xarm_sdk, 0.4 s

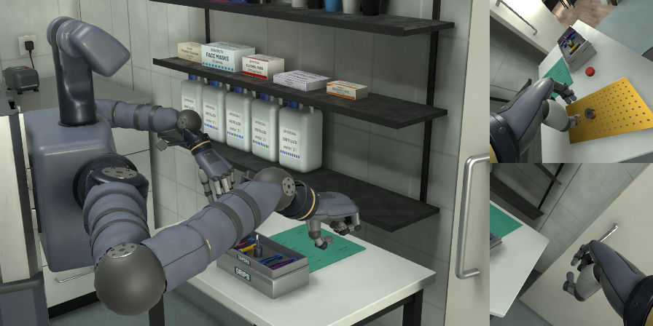R 448 -350 1022, 33 9 -94, 91 24 34, 6, tips 18 32 106, 18 62 108, 7 43 74, -10 40 66, -21 39 59. L 421 248 882, 11 2 -99, -29 96 -1, 31, tips 15 -24 125, 23 -69 126, 7 -70 126, -10 -40 66, -21 -39 59. Camera -145 -1388 1589, 35 88 -33, 93 -37 -2
right.set_servo_cartesian([448.0, -350.2, 1022.0, 159.9, -0.1, 104.9])
right.set_gripper_position(53)
right.move_thumb(17.8, 31.9, 106.1)
right.move_index(17.8, 62.4, 107.7)
right.move_middle(6.6, 43.4, 74.1)
right.move_ring(-9.9, 40.0, 66.3)
right.move_little(-21.3, 39.0, 59.4)
left.set_servo_cartesian([420.9, 247.7, 881.8, -179.2, 6.3, -163.1])
left.set_gripper_position(270)
left.move_thumb(15.2, -23.9, 124.6)
left.move_index(23.5, -69.1, 125.6)
left.move_middle(6.8, -69.7, 125.7)
left.move_ring(-10.0, -40.2, 65.9)
left.move_little(-21.5, -39.3, 59.5)

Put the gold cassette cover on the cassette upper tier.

right.set_servo_cartesian([448.2, -350.3, 1022.0, 160.0, -0.1, 104.9])
right.set_gripper_position(54)
right.move_thumb(17.7, 31.8, 106.1)
right.move_index(17.8, 62.2, 107.6)
right.move_middle(6.6, 43.5, 74.3)
right.move_ring(-9.9, 40.1, 66.3)
right.move_little(-21.0, 38.9, 59.4)
left.set_servo_cartesian([420.0, 258.2, 871.4, -179.9, 6.1, -160.8])
left.set_gripper_position(273)
left.move_thumb(15.4, -23.7, 124.6)
left.move_index(23.6, -69.7, 125.6)
left.move_middle(6.7, -69.7, 125.7)
left.move_ring(-10.0, -40.2, 66.0)
left.move_little(-20.9, -38.6, 58.9)
